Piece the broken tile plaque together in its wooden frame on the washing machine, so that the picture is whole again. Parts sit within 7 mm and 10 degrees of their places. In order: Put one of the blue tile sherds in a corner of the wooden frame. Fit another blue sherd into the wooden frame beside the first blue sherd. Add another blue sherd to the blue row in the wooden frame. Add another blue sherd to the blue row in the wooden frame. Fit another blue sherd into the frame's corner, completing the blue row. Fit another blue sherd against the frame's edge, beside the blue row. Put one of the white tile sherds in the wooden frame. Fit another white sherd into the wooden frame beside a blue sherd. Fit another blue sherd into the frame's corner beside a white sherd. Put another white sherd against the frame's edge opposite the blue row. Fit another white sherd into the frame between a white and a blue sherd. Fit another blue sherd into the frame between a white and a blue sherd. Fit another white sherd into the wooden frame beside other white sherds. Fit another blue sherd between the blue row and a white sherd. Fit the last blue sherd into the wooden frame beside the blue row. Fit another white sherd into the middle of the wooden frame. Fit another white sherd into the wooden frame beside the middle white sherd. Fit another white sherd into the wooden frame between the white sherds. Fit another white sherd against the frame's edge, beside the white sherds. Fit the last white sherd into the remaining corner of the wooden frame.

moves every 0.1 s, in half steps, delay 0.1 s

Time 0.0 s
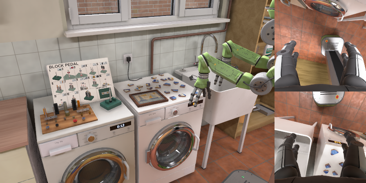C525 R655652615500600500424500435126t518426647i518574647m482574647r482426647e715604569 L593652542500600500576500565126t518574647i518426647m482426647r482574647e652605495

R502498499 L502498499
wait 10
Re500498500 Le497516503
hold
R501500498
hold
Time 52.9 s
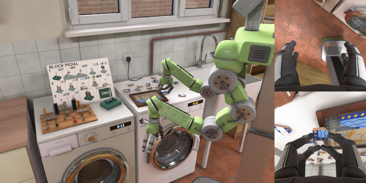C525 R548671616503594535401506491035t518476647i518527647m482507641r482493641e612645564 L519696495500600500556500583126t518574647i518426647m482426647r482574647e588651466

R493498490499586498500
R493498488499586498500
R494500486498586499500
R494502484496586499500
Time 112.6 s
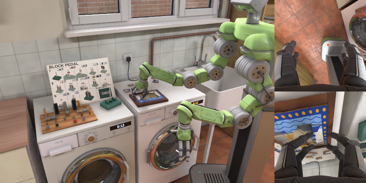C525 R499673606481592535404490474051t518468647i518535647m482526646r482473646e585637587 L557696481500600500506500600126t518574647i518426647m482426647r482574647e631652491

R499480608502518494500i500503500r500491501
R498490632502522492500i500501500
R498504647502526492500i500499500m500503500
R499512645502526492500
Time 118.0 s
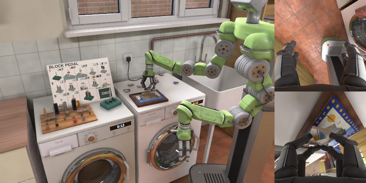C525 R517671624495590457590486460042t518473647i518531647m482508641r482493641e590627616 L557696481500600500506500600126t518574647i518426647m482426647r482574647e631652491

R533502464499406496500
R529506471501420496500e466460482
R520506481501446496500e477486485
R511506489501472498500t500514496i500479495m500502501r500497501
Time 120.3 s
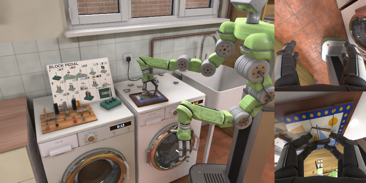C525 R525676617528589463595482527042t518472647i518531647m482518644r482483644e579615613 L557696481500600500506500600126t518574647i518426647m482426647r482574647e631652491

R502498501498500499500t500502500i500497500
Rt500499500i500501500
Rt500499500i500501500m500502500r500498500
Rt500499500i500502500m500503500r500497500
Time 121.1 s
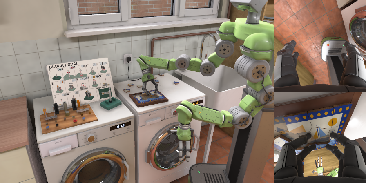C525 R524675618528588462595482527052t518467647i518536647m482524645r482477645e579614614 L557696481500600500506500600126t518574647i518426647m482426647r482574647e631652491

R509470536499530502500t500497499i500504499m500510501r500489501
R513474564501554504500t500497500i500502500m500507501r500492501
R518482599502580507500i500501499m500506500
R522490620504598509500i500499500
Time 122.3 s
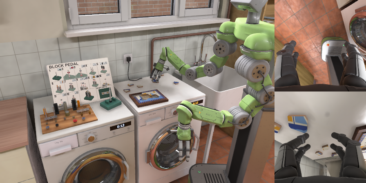C525 R533673683461592495502496400060t518462647i518538647m482538646r482462647e604642630 L557696481500600500506500600126t518574647i518426647m482426647r482574647e631652491

R514508570507558498500
R506502537506532500500
R503498513504514499500
hold
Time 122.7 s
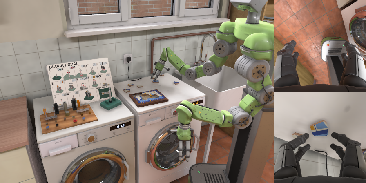C525 R536675697463592513466500406060t518462647i518538647m482538647r482462647e605643632 L557696481500600500506500600126t518574647i518426647m482426647r482574647e631652491

hold
hold
hold
R501508498
R501518498500498500500
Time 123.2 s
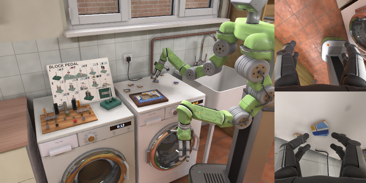C525 R536675697464592513466500406060t518462647i518538647m482538647r482462647e605643632 L557696481500600500506500600126t518574647i518426647m482426647r482574647e631652491

R501524498
R500522500t500503500i500497500m500497500r500503500
R501518498t500509500i500492500m500492500r500508500
R501510498t500512500i500488500m500488500r500512500
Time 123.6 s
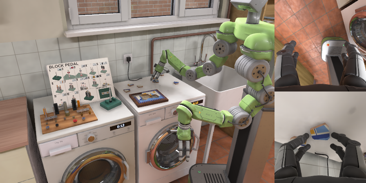C525 R535680697464592513466500406057t518464647i518537647m482537647r482463647e605644631 L557696481500600500506500600126t518574647i518426647m482426647r482574647e631652491

R502502499t500512500i500488500m500488500r500512500
Rt500500499i500500499m500488500r500512500
R502502499t500506498i500491498m500496498r500505498
Rt500511496i500483495m500491496r500509496
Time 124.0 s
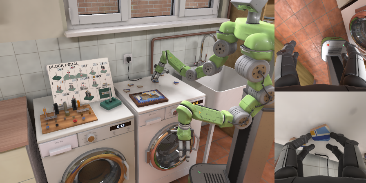C525 R535681697463592513466500406048t518469647i518534647m482523647r482477647e605644631 L557696481500600500506500600126t518574647i518426647m482426647r482574647e631652491

R502496499t500516495i500477494m500487494r500513494
R502488499t500515496m500489496r500511496
R502472494502496501500t500517496i500476494m500492498r500508498
R500458485501490502500t500514497i500479496m500500501r500501501
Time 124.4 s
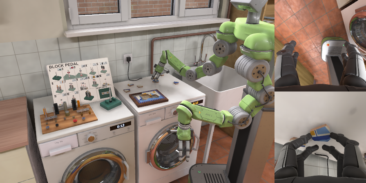C525 R535680697464592513467500406045t518471646i518533646m482511641r482489641e605644631 L557696481500600500506500600126t518574647i518426647m482426647r482574647e631652491

R496452455498472501500t500509498i500485498m500507503r500493503
R492454423496448501500t500508498i500487498m500510503r500490503
R486470386494422500500i500486497m500507502r500493502
R483486360492404500500t500510498i500483497m500501500r500499500
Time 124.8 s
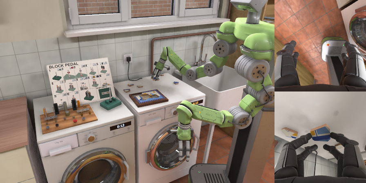C525 R534671686461592502492499400046t518471647i518533647m482517644r482483644e605643630 L557696481500600500506500600126t518574647i518426647m482426647r482574647e631652491

R483496346490394499500t500512497i500481496m500496499r500504499
R484498342490390497500t500514497i500479495m500494498r500506498
R484498342491390495500t500515496i500478494m500493498r500507498
R484498342491390495500t500517495i500476493m500493497r500507497
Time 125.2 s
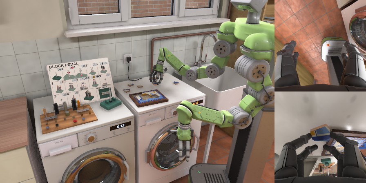C525 R531671654473592471561493421045t518471647i518533647m482514643r482486643e603641625 L557696481500600500506500600126t518574647i518426647m482426647r482574647e631652491

R485498344491392493500m500495498
R488500349492394492500m500498499r500502499
R491502362496404491500
R492504381498418493500
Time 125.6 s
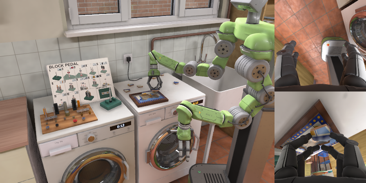C525 R530671623506590458598486483045t518471647i518533647m482509641r482491641e595627615 L557696481500600500506500600126t518574647i518426647m482426647r482574647e631652491

R496506418497442495500
R500504454499466498500
R502504484
Rt500512497i500482496m500506502r500494502
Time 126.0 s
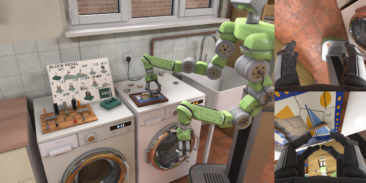C525 R529672608523590463597483520045t518471647i518533647m482509641r482491641e588618607 L557696481500600500506500600126t518574647i518426647m482426647r482574647e631652491

Rt500508498i500488498m500511504r500489504
hold
Rm500506502r500494502
Ri500487497
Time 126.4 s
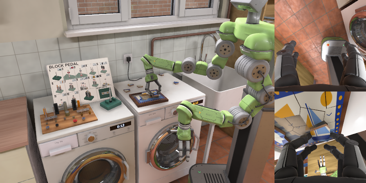C525 R529672609523590463597483519046t518471647i518533647m482518644r482482644e588618607 L557696481500600500506500600126t518574647i518426647m482426647r482574647e631652491

hold
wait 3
R501500496506498502500
R500504494510496501500
R502508494510496501500
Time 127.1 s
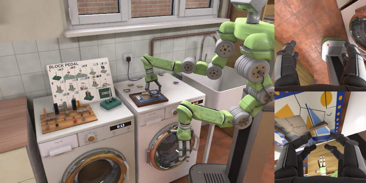C525 R529673608523591465597483519046t518471647i518533647m482519644r482481645e588619606 L557696481500600500506500600126t518574647i518426647m482426647r482574647e631652491

R501510496506496502500
R502512499
R502512501
R502508501
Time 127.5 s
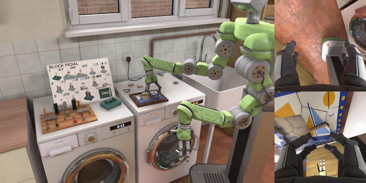C525 R529675608523592469596483521046t518471647i518533647m482519644r482481645e588620605 L557696481500600500506500600126t518574647i518426647m482426647r482574647e631652491

R502504501t500506499i500490498
Rt500502500i500497500
R502498499498502499500t500499500i500501500
Rt500499500m500502500r500498500
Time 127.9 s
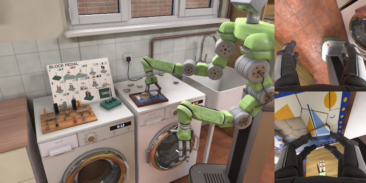C525 R529676608523592469596483521047t518470647i518533647m482519644r482481645e588622605 L557696481500600500506500600126t518574647i518426647m482426647r482574647e631652491

R502498501t500498500i500502500m500503500r500497500
R502496501t500498500i500502500m500504500r500496500
R502492501t500495500i500505500m500508501r500492501
R503482505t500493499i500507499m500514501r500486501
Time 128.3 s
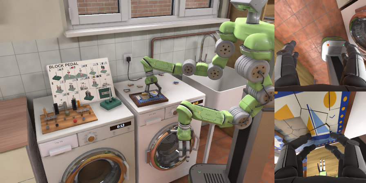C525 R529676608523592468596483520051t518468647i518535647m482522645r482478645e588621606 L557696481500600500506500600126t518574647i518426647m482426647r482574647e631652491

R503474513500504500500t500500499i500500499m500508501r500492501
R510470538499516502500t500501500i500499500m500507501r500493501
R520474568499530504500i500496500
R535482597498544506500i500497500e541498540 Le498502499
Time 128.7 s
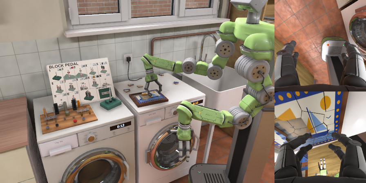C525 R529672611521592467597483516057t518465646i518538646m482532646r482468646e589618607 L557696481500600500506500600126t518574647i518426647m482426647r482574647e631652491

R549490615498554506500i500497500e552508546
R559496622500560506500e559514541
R566498622502562507500e560520538
R571498617502560507500 Le500494500
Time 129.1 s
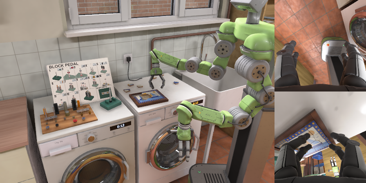C525 R539670637501592461596488475054t518465647i518535647m482534646r482466646e602621618 L557696481500600500506500600126t518574647i518426647m482426647r482574647e631653491

R577500611502560507500
R584504607504560507500
R589508604505560505500
R595512599505560505500
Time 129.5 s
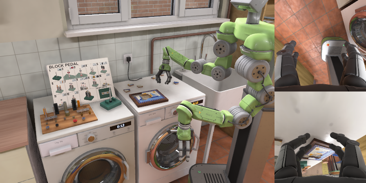C525 R554670660480592467577494437053t518465647i518535647m482534646r482466646e615628622 L557696481500600500506500600126t518574647i518426647m482426647r482574647e631652491

R598516594505560504500
R596518581505554504500
R586516563506546502500
R562510538504530501500
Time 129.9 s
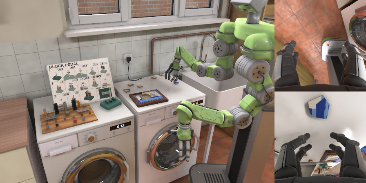C525 R570673678467592479550498413053t518465647i518535647m482534646r482466646e623634623 L557696481500600500506500600126t518574647i518426647m482426647r482574647e631652491

R536504518502516501500
R515500506502506501500
R504500499
hold
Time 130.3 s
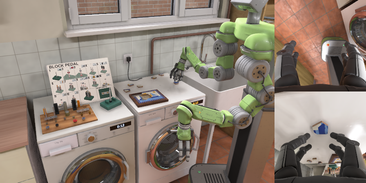C525 R579675684463592485536500407053t518465647i518535647m482534646r482466646e627637623 L557696481500600500506500600126t518574647i518426647m482426647r482574647e631652491

hold
R503508497
R503520497
R503526497
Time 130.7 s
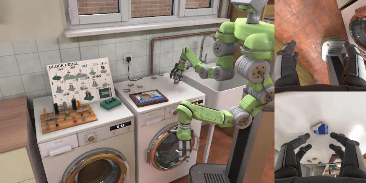C525 R579675684464592486536500407053t518465647i518535647m482534646r482466646e627637623 L557696481500600500506500600126t518574647i518426647m482426647r482574647e631652491

R502524499t500503499i500497500m500498500r500503500
R502518499502500499500t500509499i500492500m500492500r500508500
R501512498t500512500i500488500m500488500r500512500
Rt500511500i500488500m500488500r500512500
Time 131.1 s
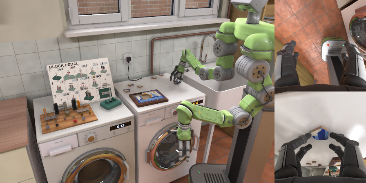C525 R579681684464592486536500407048t518468646i518532647m482532646r482468647e627639622 L557696481500600500506500600126t518574647i518426647m482426647r482574647e631652491

Rt501500500i500498500m500496500r500504500
R502504499499500502500t500504498i500491497m500496498r500504498
R501502498t500510496i500483495m500490496r500510496
R501498498t500515495i500479493m500485494r500515494
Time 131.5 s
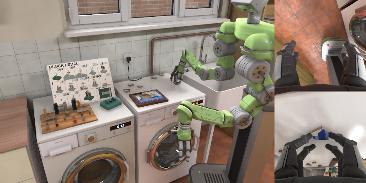C525 R579681683464592486536500407042t518472647i518530647m482523646r482478646e627640622 L557696481500600500506500600126t518574647i518426647m482426647r482574647e631652491

R501490498t500514496m500488496
R499474498i500480496m500495499r500506499
R494458490500500500500t500509498i500487498m500505503r500495503
R477452471498502499500t500508499i500489499m500508504r500492504
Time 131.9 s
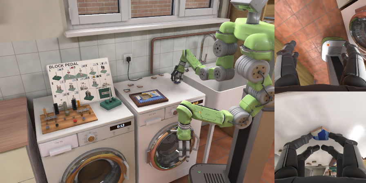C525 R579679683464592486536500407039t518473646i518529646m482509641r482492641e627639622 L557696481500600500506500600126t518574647i518426647m482426647r482574647e631652491

R454458448496502499500i500488497
R430472424494502498500m500504501
R414486407494502500500t500508498i500488497m500501500r500499500
R408494399494502500500t500509497i500487497m500499499r500501499
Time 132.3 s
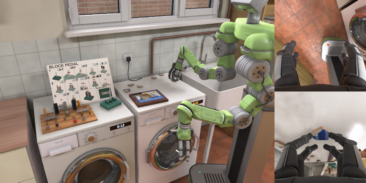C525 R570671674465592485535498406040t518473647i518529647m482517645r482484645e625637618 L557696481500600500506500600126t518574647i518426647m482426647r482574647e631652491

R406498397492502500500t500511497i500485497m500497499r500503499
R406498397492502500500t500512496i500483495m500495498r500505498
R404500396492502500500t500513496i500481495m500494498r500506498
R404498396491504502500t500514496i500479494m500494498r500506498
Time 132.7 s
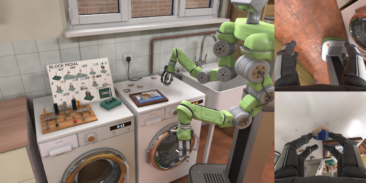C525 R551671653465592481533493406040t518474647i518529647m482514644r482486644e620641611 L557696481500600500506500600126t518574647i518426647m482426647r482574647e631652491

R404498396491504502500t500515495i500477493m500494497r500506497
R406500397491504502500m500496498r500504498
R404500396492502500500
R404500396492502500500m500499500
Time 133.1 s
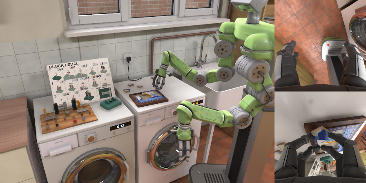C525 R532671632465591477531488406039t518474646i518529647m482508641r482493641e613644607 L557696481500600500506500600126t518574647i518426647m482426647r482574647e631652491

R406500399493502502500e447494481
R415504410493504502500e453492481
R430504424493504502500
R454504450
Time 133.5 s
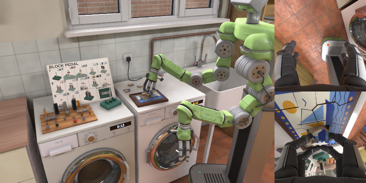C525 R513672611466590474529483406039t518474646i518529647m482508641r482493641e602643603 L557696481500600500506500600126t518574647i518426647m482426647r482574647e631652491

R475504472
hold
R499500498t500511497i501483495m500505502r500495502
Rt500507499i501488498m500510504r500490504
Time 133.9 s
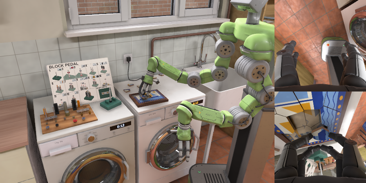C525 R506673603465589472528482406039t518474646i518529647m482508641r482493641e598642601 L557696481500600500506500600126t518574647i518426647m482426647r482574647e631652491

Rt500507498i501488497m500509503
hold
Ri501488497
hold
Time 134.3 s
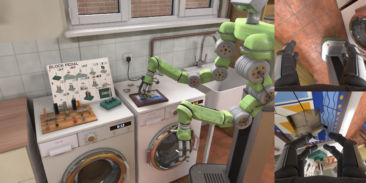C525 R506673603465589472528482406040t518473647i518529647m482517644r482484645e598642601 L557696481500600500506500600126t518574647i518426647m482426647r482574647e631652491

hold
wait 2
R502502501499498502500
R502504501499496502500
R502506501
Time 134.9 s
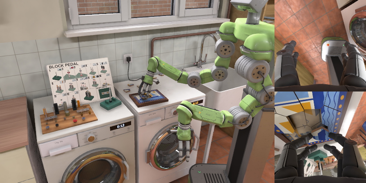C525 R506673604464589472529482406040t518473647i518529647m482517644r482483645e598643601 L557696481500600500506500600126t518574647i518426647m482426647r482574647e631652491

R502508501
R502512499
R502512499
hold
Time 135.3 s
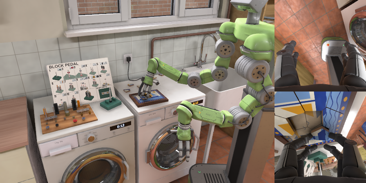C525 R506675604464589471530482406040t518473647i518529647m482517644r482483645e599643602 L557696481500600500506500600126t518574647i518426647m482426647r482574647e631652491

R501502498
R501500496
Rt500506499i501491499
R502500499499500502500t500502500i500497500
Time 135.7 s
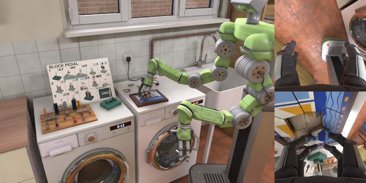C525 R506676603464589471530482406040t518473647i518529647m482517644r482483645e599644601 L557696481500600500506500600126t518574647i518426647m482426647r482574647e631652491

Rt500499500i500501500
R502500499499500502500t500499500i500501500m500502500r500498500
Rt500498500i500502500m500503500r500497500
R502496499t500498500i500503500m500504500r500496500
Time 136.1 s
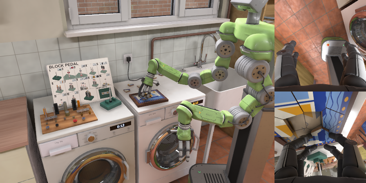C525 R506676603463588471530481406043t518471647i518530647m482518644r482483645e599644601 L557696481500600500506500600126t518574647i518426647m482426647r482574647e631652491

R502492501t500495500i500507500m500508501r500492501
R501482504500502500500t500494500i500508500m500513502r500486502
R505472512500506500500t500501500i500500499m500508502r500492502
R516468538502520501500i500495500r500495501
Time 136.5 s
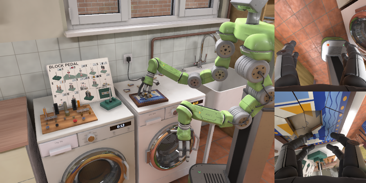C525 R506674604463588471529481406055t518466647i518537647m482528646r482472646e599644601 L557696481500600500506500600126t518574647i518426647m482426647r482574647e631652491

R529470566504538501500
R542474601506556500500i500496500
R551482624507568498500m500501500
R553488637507576496500
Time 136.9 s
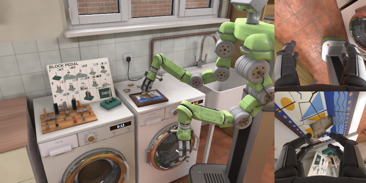C525 R512668620457589486500484401045t518469647i518531647m482530646r482470647e604644603 L557696481500600500506500600126t518574647i518426647m482426647r482574647e631652491

R555490638508578494500
R556490640508580494500
R556490640508580494500
R556490640507580491500
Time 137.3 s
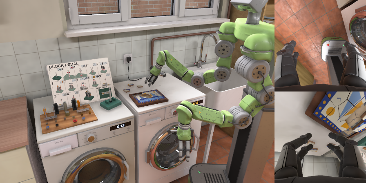C525 R523667649459590513448489415045t518469647i518531646m482530646r482470647e608645607 L557696481500600500506500600126t518574647i518426647m482426647r482574647e631652491

R557490638505578491500
R557490638505578491500
R558490635505578491500
R553490623503572490500
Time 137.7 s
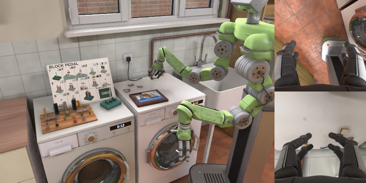C525 R534665678478592533411495455045t518470647i518531646m482530646r482470647e604642615 L557696481500600500506500600126t518574647i518426647m482426647r482574647e631652491

R544490604502560492500
R531492569502540494500
R519494536501522496500
R509496513501510498500
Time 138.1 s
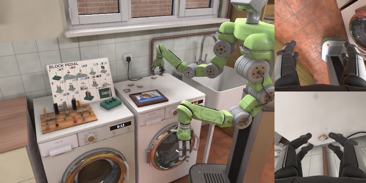C525 R542664698497592538400500491045t518470647i518531646m482530646r482470647e598635626 L557696481500600500506500600126t518574647i518426647m482426647r482574647e631652491

hold
R501498496
hold
hold
